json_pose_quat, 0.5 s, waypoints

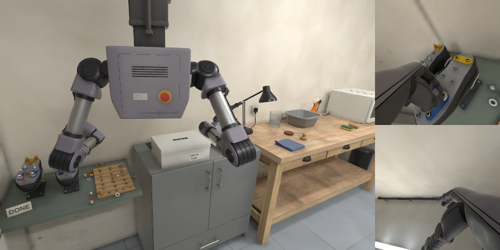R 237 -423 567, 2 -73 68, 82 40 41, 96, tips 15 -12 123, 26 105 124, 5 106 125, -16 106 122, -40 102 103. L 253 452 196, 1 0 -100, 0 -100 0, 0, tips 15 -37 123, 21 -56 125, 5 -45 62, -12 -43 56, -28 -40 51. Base. Camera -862 -35 813, 93 -12 -34, -12 -99 3
{"right": {"position": [0.237, -0.423, 0.567], "rotation": [0.816, 0.349, 0.191, -0.420], "gripper": 0.096, "thumb": [0.015, -0.012, 0.123], "index": [0.026, 0.105, 0.124], "middle": [0.005, 0.106, 0.125], "ring": [-0.016, 0.106, 0.122], "little": [-0.040, 0.102, 0.103]}, "left": {"position": [0.253, 0.452, 0.196], "rotation": [0.001, -1.000, 0.000, -0.005], "gripper": 0.000, "thumb": [0.015, -0.037, 0.123], "index": [0.021, -0.056, 0.125], "middle": [0.005, -0.045, 0.062], "ring": [-0.012, -0.043, 0.056], "little": [-0.028, -0.040, 0.051]}, "base": [0.000, 0.000, 0.000]}

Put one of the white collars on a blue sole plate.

{"left": {"position": [0.252, 0.453, 0.189], "thumb": [0.016, -0.047, 0.120], "index": [0.020, -0.046, 0.120], "middle": [0.005, -0.045, 0.063], "ring": [-0.012, -0.042, 0.057], "little": [-0.027, -0.039, 0.051]}}
